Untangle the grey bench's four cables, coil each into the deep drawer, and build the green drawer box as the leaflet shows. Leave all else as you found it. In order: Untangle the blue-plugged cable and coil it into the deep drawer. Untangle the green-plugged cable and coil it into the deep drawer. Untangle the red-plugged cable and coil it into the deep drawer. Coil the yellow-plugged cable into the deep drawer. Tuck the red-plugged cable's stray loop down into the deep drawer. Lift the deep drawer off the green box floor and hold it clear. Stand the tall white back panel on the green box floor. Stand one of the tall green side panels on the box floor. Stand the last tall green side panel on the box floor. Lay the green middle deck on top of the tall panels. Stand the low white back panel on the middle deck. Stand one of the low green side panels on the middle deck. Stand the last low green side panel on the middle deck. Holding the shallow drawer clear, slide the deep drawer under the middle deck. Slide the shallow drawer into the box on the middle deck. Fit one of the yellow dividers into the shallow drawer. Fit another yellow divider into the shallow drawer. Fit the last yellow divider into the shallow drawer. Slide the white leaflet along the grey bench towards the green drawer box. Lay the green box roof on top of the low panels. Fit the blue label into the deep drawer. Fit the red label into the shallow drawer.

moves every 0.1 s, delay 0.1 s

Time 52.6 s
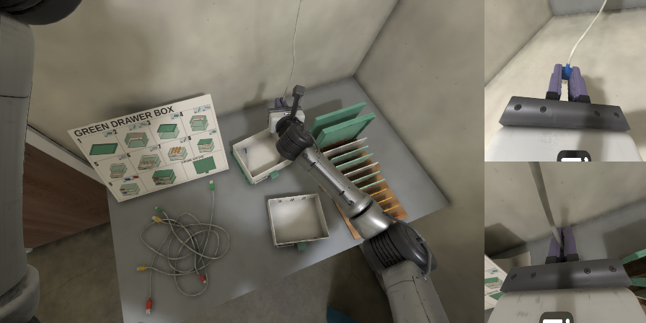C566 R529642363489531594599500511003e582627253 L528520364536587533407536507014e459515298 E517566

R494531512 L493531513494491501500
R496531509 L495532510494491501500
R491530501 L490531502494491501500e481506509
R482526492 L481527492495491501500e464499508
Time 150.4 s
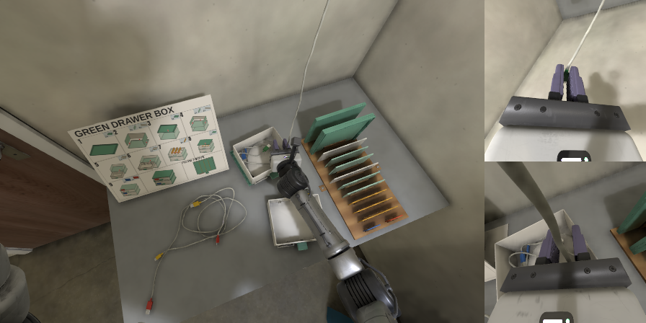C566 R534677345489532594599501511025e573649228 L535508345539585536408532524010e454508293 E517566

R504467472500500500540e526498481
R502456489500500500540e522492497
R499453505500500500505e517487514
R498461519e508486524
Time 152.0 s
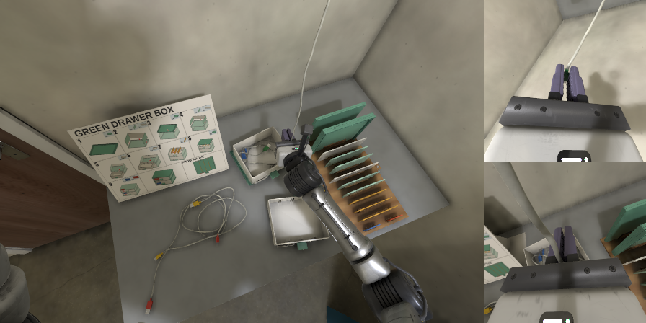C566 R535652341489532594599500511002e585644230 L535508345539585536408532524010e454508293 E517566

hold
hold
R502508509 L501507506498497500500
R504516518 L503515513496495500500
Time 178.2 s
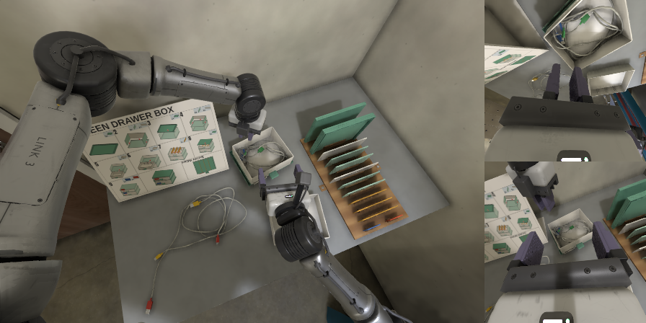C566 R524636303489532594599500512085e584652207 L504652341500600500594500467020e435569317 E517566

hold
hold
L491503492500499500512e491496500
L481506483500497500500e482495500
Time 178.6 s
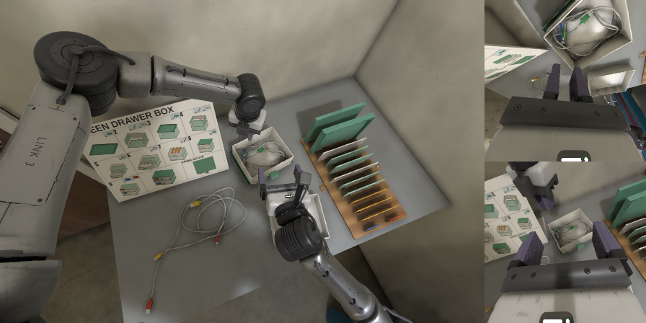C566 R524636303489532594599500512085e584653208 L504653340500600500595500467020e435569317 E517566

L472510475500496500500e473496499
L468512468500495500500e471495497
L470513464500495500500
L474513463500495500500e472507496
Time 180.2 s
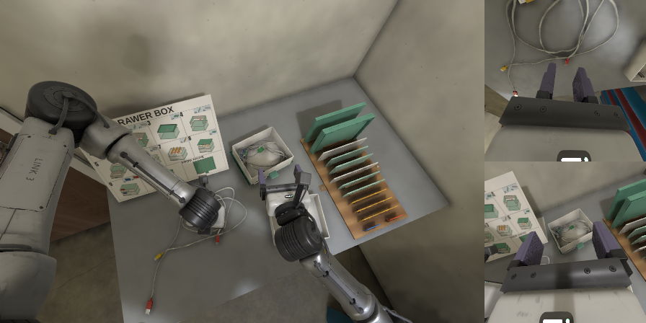C566 R524636303489532594599500512085e584653207 L477674274500600500600500496032e414589312 E517566

L506524476e516527495
L504533482500499500500
L503531491e502528490
L500523497e493524489
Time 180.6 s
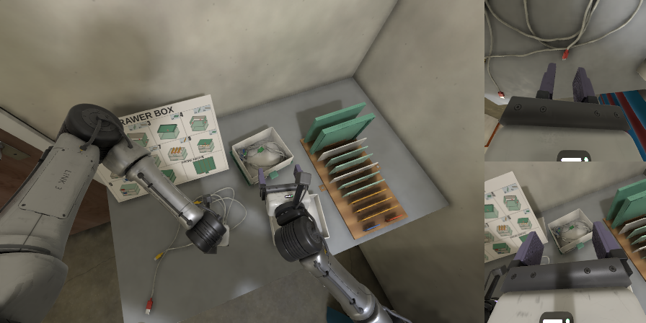C566 R524636303489532594599500512085e584653207 L479686265500600500600500498032e421602309 E517566

L499512501e493513493
hold
hold
L500500500
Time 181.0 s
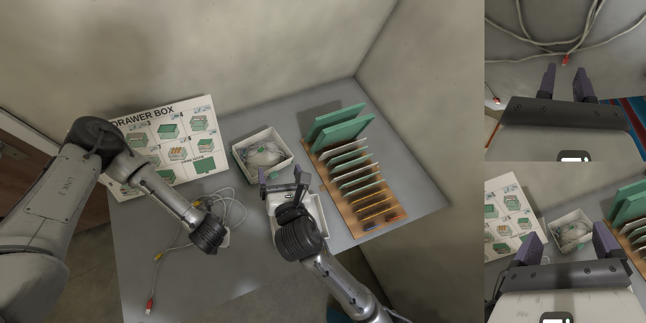C566 R524636303489532594599500512085e584652208 L479690265500600501600500498032e419608306 E517566

hold
hold
L500507498499500500493
L499515497499501500500
L499519496
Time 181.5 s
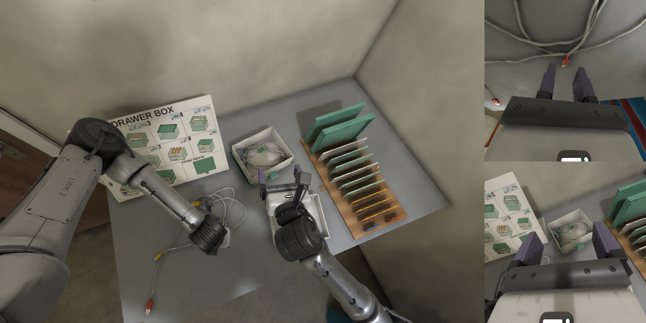C566 R524636303489532594599500512085e584653207 L479692264500600500600500498032e419609306 E517566

L499519497500501500500
L500516498
L500512499
L500506500
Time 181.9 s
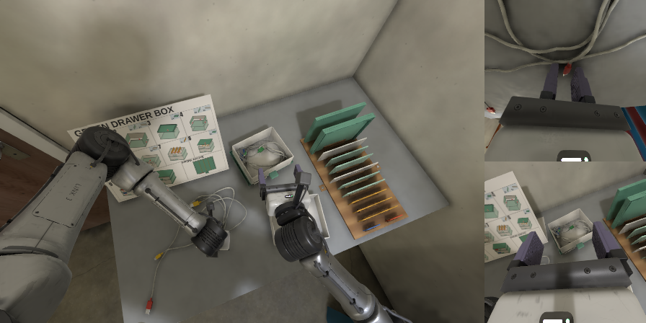C566 R524636303489532594599500512085e584653207 L479700263500600500600500497025e420614304 E517566

hold
L500503500500500500475
hold
hold
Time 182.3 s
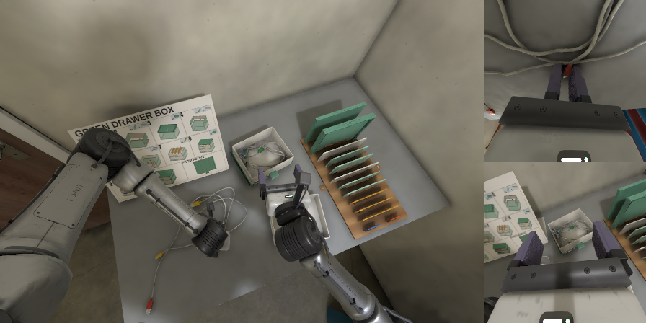C566 R524636303489532594599500512085e584653207 L479700263499600500600501497012e420614303 E517566

hold
hold
hold
L502490499e500492505
L502476500499501499500e498485508
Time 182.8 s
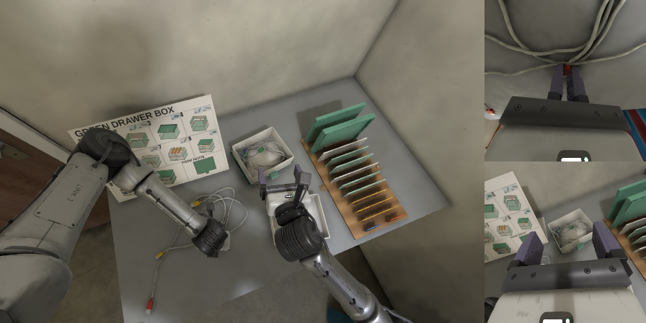C566 R524636303489532594599500512085e584653207 L479700263499600500600501497011e420614303 E517566

L500462503500503499500e495477511
L499454506500505499500e496470513
L501452510500510500500e498464515
L502455514501515499500e498460514
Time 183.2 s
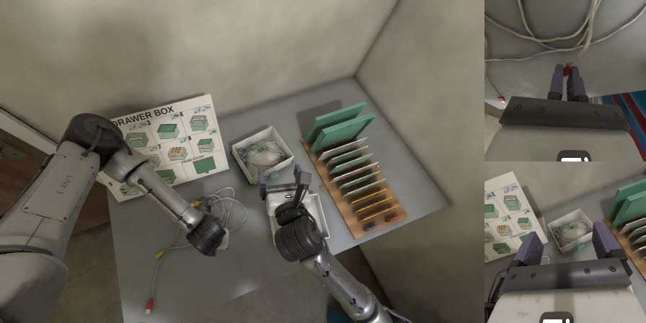C566 R524635303489532594599500512085e584653208 L479685264501600500600499492011e418605308 E517566

L502459517501517499500
L502463517501517499500
L503465517501517498500
L503465517501518498500e494459506
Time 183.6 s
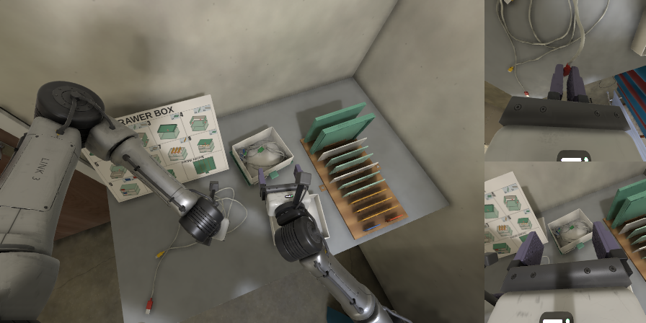C566 R524636303489532594599500512085e584653207 L480667271503600501595498469011e417588313 E517566

L502465517501518499500e496458504
L502465518501518499500e493460501
L503465517501517499500e491462499
L503465517501517498500e489462497
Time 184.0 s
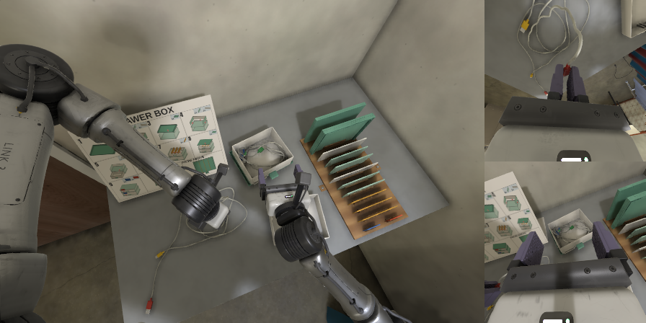C566 R524636303489532594599500512085e584652207 L481652279506600501583496444011e414570315 E517566

L503464517502518498500
L503463517503517498500
L503462516504517498500
L504460516505517498500
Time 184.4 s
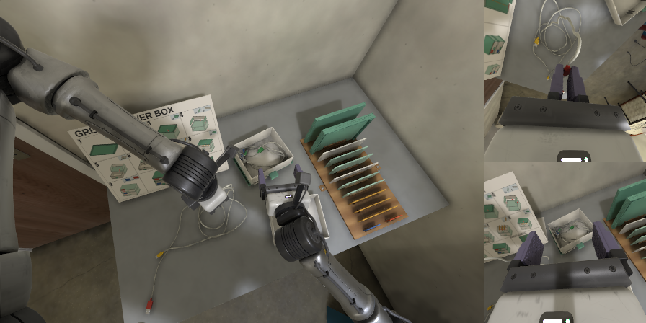C566 R524636303489532594599500512085e584653207 L482636286509600502565496424011e409555312 E517566

L504460516507516497500
L505459516508515496500
L505458514509514496500e486475487
L506458513511514496500e489474486
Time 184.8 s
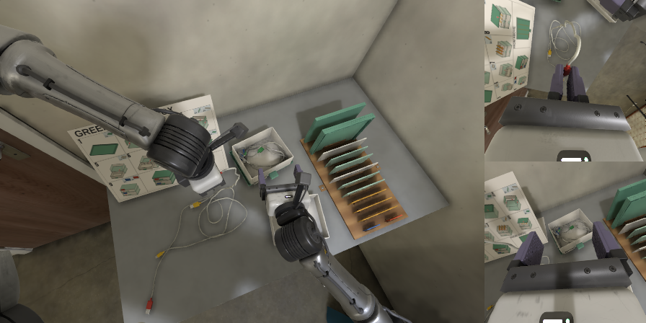C566 R524636303489532594599500512085e584653207 L484618293515598509544501410011e403543308 E517566

L506459512512513495500e487478486
L506459511512512494500e486483486
L506458511512511494500e486485486
L507458511512511494500e487487487
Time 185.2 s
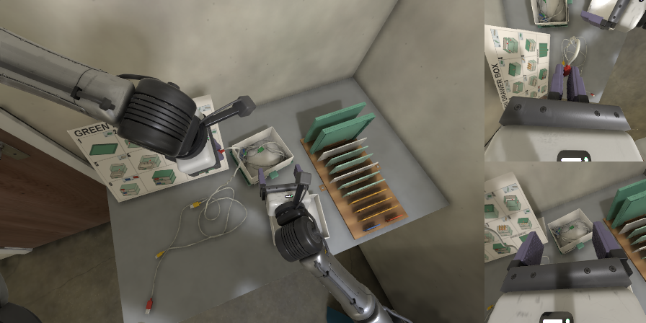C566 R524636303489532594599500512085e584652208 L486599298525594522526515405011e397533301 E517566

L507458511512511494500e487489487
L507459510512512494500e487491487
L507459510512512494500e487492488
L507458510512511494500
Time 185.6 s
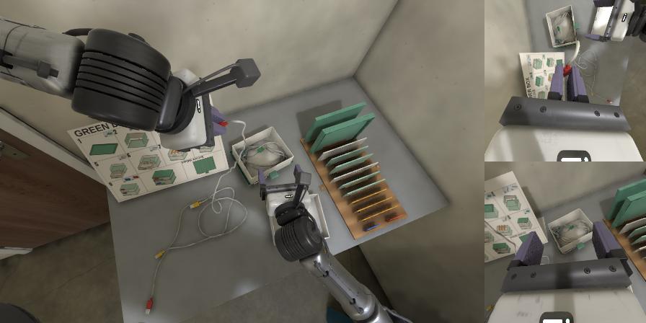C566 R524636303489532594599500512085e584653208 L489580303538586533512531406011e391527295 E517566

L506458510513511494500
L506458510513511494500
L507460509512511494500
L506462509511510494500e493496492
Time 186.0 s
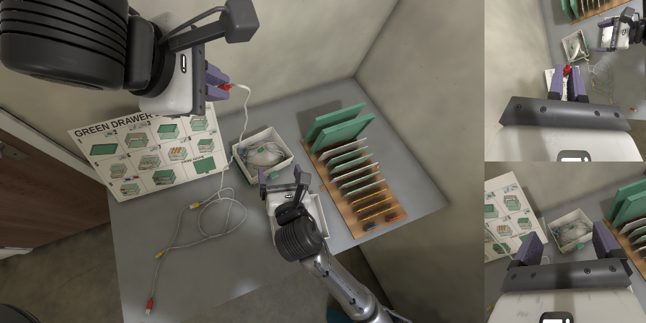C566 R524636303489532594599500512085e584653207 L492562307552575541499548412011e387526291 E517566

L505470507508508496500
L503479504506505497500
L502489502503503498500
hold
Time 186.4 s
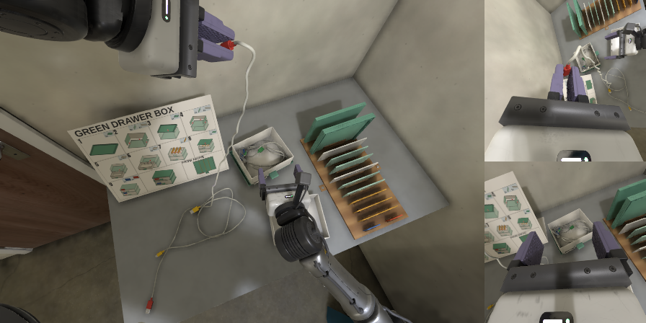C566 R524636303489532594599500512085e584653207 L494548310561566543492559420011e385524289 E517566

L500500501500500500500
hold
L500501500
hold
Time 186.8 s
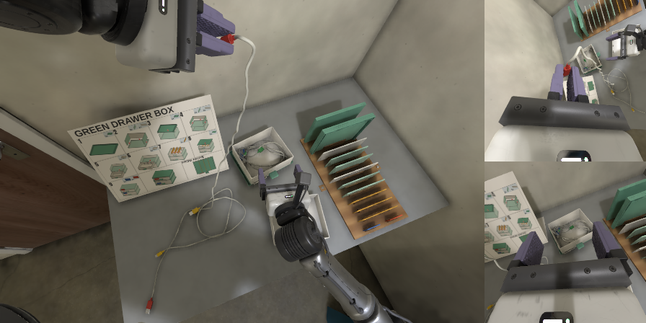C566 R524636303489532594599500512085e584653207 L495547310562566543492560420011e385525289 E517566

hold
hold
hold
hold
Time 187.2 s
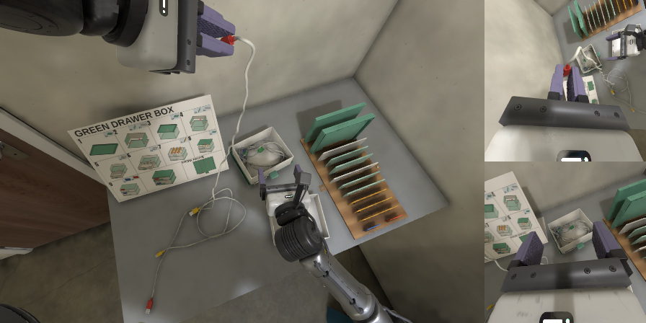C566 R524636303489532594599500512085e584653207 L495548310562566543492560420011e385525289 E517566

hold
L501493502504502500500
L503486503509503500500
L504481504512505500500
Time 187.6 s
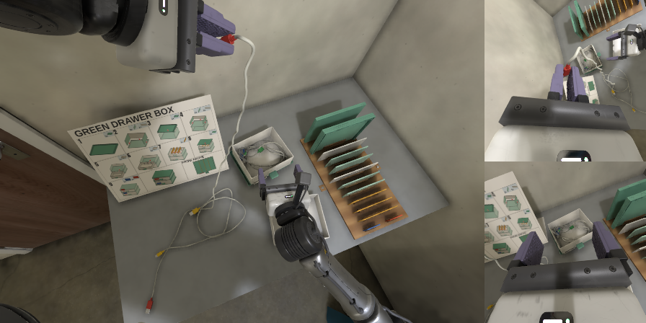C566 R524636303489532594599500512085e584653207 L495547311562565544491562422011e385524289 E517566

L505477505515506500500
L505474506516507500500
L506473505517507500500e501494496
L506473505517507499500e500494496
